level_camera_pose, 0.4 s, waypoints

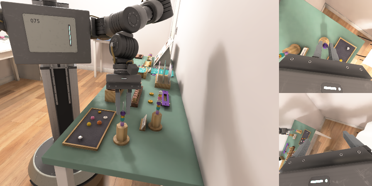R -611 67 420, 52 72 -46, -82 27 -50, 110. L -29 281 454, 7 93 -35, -98 0 -17, 21. Base. Camera 407, 4 42 91, 100 -9 0
R347517355552572454418527450110 L493570364507593465402500483021 B500500500

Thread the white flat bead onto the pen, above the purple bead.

L493570365507593465402500483027
